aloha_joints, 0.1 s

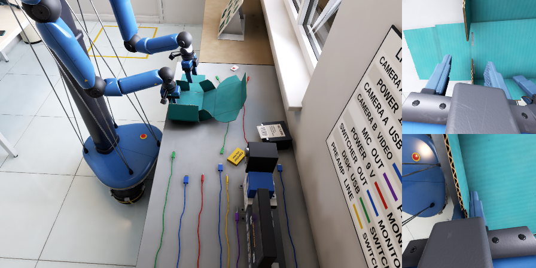R joints -36 5 91 10 -88 -66, 391 61 758, 1 22 -98, 97 22 6, 7. L joints -4 -1 113 -4 -105 1, 449 205 845, 14 6 -99, -2 -100 -7, 57. Torso joints 676. Base. Camera 860 -898 1720, -20 62 -75, 95 32 1
[-0.073, -0.015, 1.980, -0.077, -1.828, 0.023, 0.61, -0.634, 0.079, 1.588, 0.174, -1.531, -1.159, 0.08, 0.676, 0.000, 0.000, 0.000]

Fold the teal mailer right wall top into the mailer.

[-0.097, -0.025, 2.009, -0.134, -1.782, -0.309, 0.76, -0.634, 0.083, 1.567, 0.177, -1.524, -1.155, 0.00, 0.676, 0.000, 0.000, 0.000]
